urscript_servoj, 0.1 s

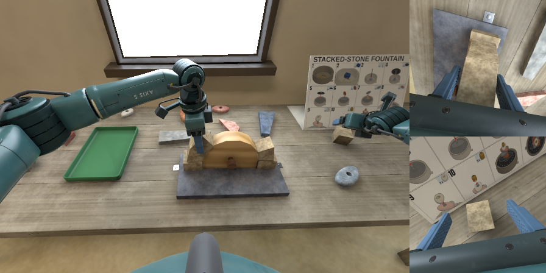R joints 58 61 -64 69 -136 40 44, 638 -543 90, 71 -28 -65, -36 -93 1, 96. L joints 83 15 -82 77 -95 89 153, 515 14 129, 0 -11 -99, 100 4 0, 60. Torso joints 376. Base. Head 0 42. Camera 113 0 511, 74 0 -67, 0 -100 0
servoj([1.0054, 1.0699, -1.1172, 1.2083, -2.3659, 0.7007, 0.7647]) # right
rq_move(33) # right
servoj([1.4490, 0.2590, -1.4379, 1.3379, -1.6560, 1.5466, 2.6739]) # left
rq_move(117) # left
set_torso([0.376])
set_base([0.000, 0.000, 0.0000])
set_head([-0.0016, 0.7338])

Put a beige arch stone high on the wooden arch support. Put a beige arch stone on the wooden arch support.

servoj([1.4564, 0.2647, -1.4331, 1.3431, -1.6499, 1.5549, 2.6737]) # left
rq_move(33) # left
set_head([-0.0046, 0.7331])
